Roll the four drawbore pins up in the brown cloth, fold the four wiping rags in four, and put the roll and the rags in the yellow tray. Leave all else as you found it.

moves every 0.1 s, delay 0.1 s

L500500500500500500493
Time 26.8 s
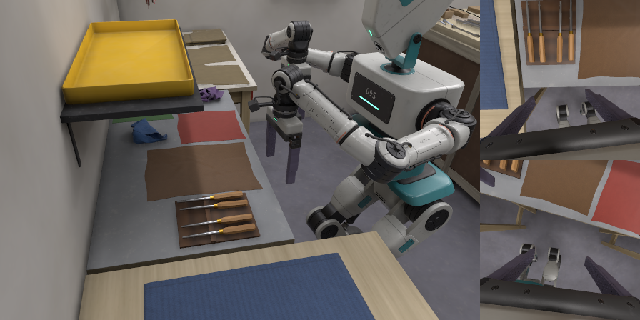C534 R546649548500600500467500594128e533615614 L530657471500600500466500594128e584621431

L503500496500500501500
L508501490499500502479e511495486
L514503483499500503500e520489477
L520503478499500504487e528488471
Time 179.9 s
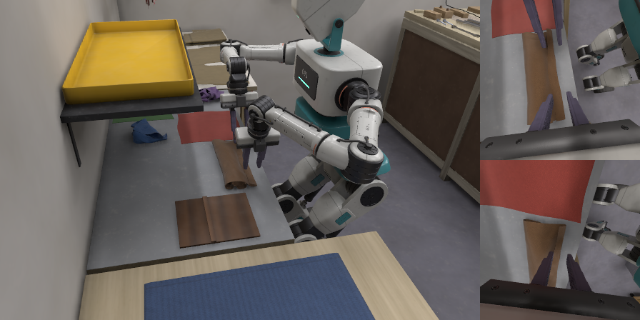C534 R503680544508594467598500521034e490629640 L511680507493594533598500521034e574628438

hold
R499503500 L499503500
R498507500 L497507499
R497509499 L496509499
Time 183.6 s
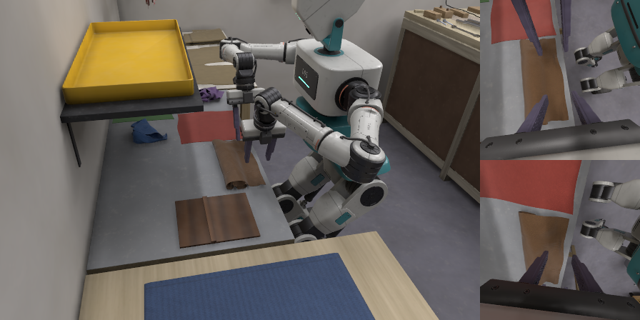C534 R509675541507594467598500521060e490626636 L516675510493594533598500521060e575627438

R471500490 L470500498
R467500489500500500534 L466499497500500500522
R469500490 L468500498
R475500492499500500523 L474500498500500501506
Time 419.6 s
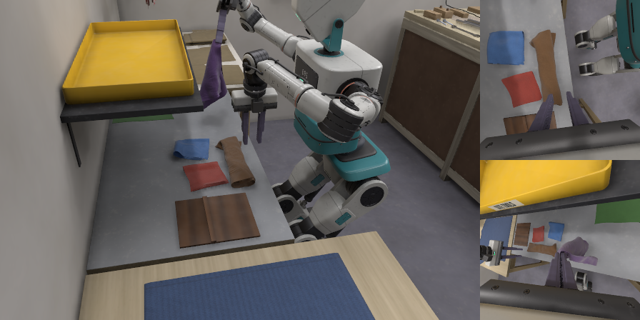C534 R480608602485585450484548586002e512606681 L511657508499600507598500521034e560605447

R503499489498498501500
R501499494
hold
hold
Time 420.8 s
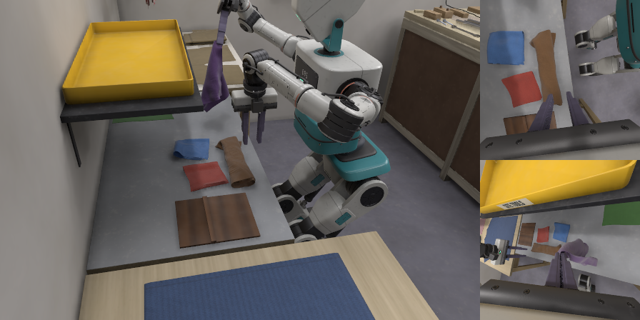C534 R481608596485583447481550584002e511606679 L511657508499600507598500521034e560605447

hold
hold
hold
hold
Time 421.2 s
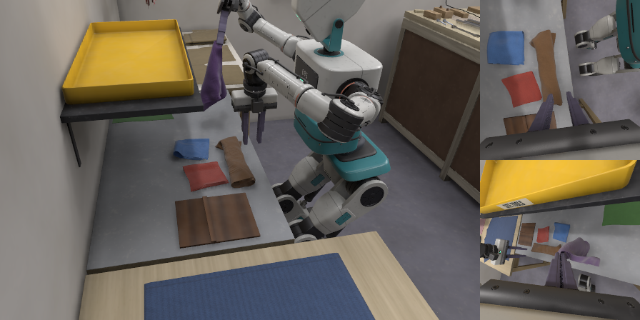C534 R481608596485583447481550584002e511606679 L511657508499600507598500521034e560605447

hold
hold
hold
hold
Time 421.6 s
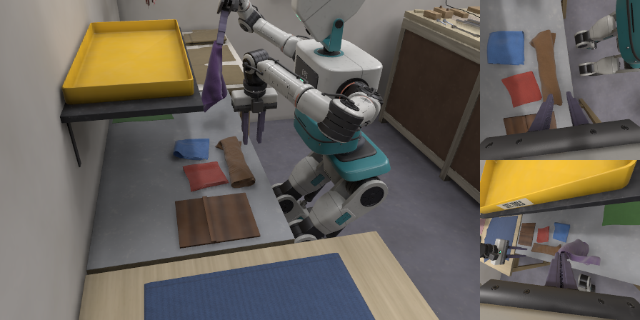C534 R481608596485583447481550584002e511606679 L511657508499600507598500521034e560605447

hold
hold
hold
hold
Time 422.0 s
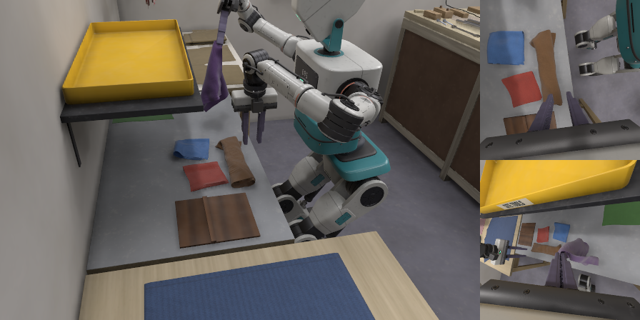C534 R481608596485583447481550584002e511606679 L511657508499600507598500521034e560605447

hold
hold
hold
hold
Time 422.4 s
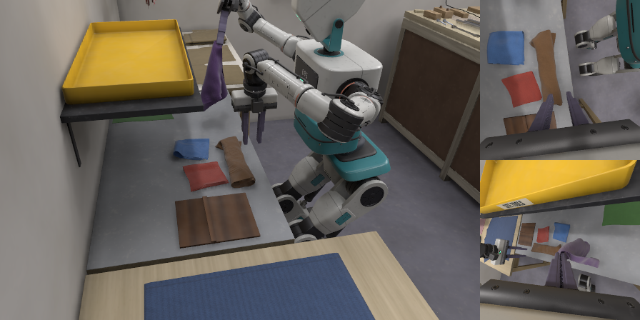C534 R481608596485583447481550584002e511606679 L511657508499600507598500521034e560605447

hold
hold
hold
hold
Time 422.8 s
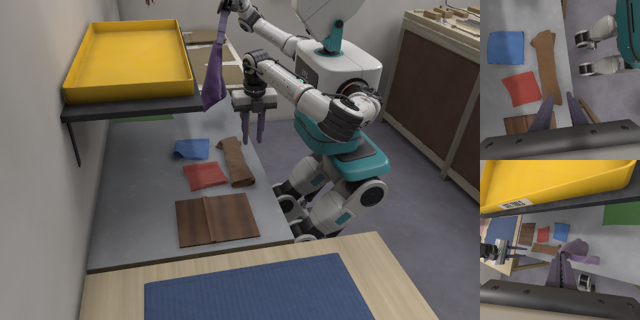C534 R481608596485583447481550584002e511606679 L511657508499600507598500521034e560605447

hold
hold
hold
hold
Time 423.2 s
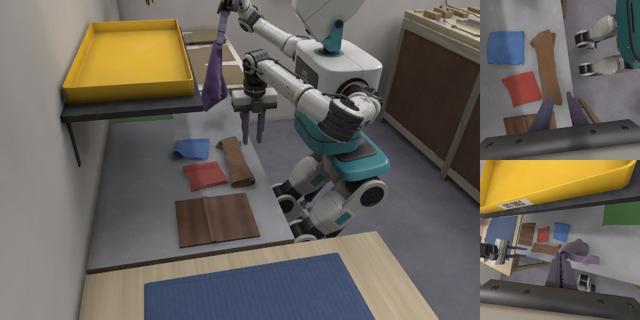C534 R481608596485583447481550584002e511606679 L511657508499600507598500521034e560605447

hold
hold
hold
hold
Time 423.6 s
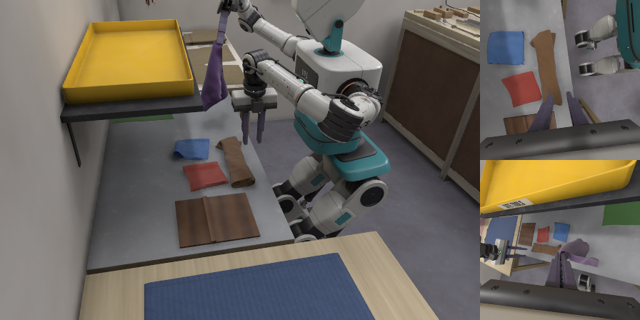C534 R481608596485583447481550584002e511606679 L511657508499600507598500521034e560605447

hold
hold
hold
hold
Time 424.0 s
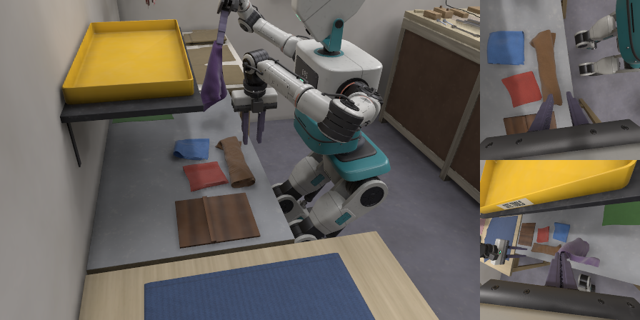C534 R481608596485583447481550584002e511606679 L511657508499600507598500521034e560605447

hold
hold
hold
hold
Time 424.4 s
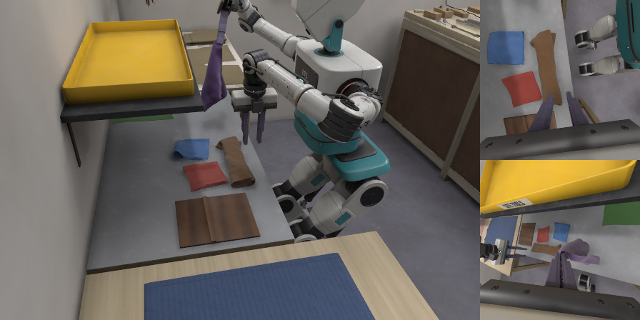C534 R481608596485583447481550584002e511606679 L511657508499600507598500521034e560605447

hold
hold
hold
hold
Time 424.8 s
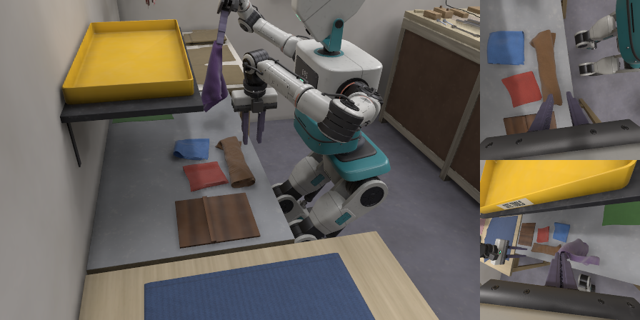C534 R481608596485583447481550584002e511606679 L511657508499600507598500521034e560605447

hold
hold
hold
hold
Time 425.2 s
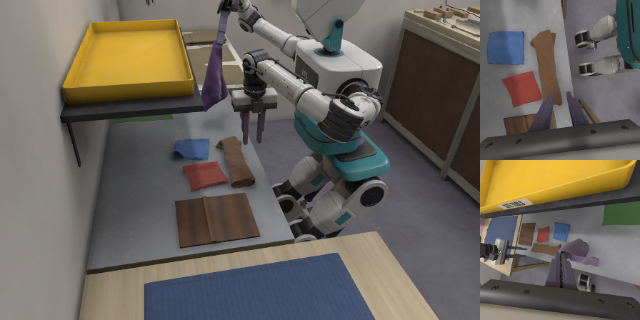C534 R481608596485583447481550584002e511606679 L511657508499600507598500521034e560605447

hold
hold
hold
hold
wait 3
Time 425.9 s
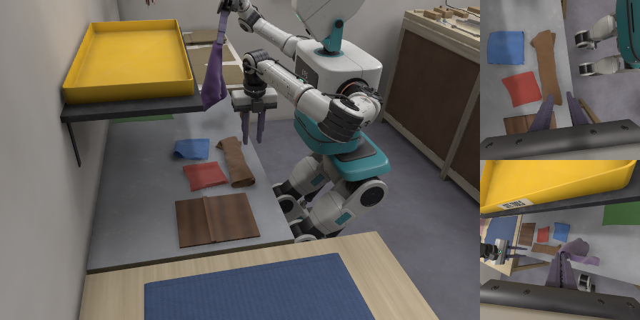C534 R481608596485583447481550584002e511606679 L511657508499600507598500521034e560605447

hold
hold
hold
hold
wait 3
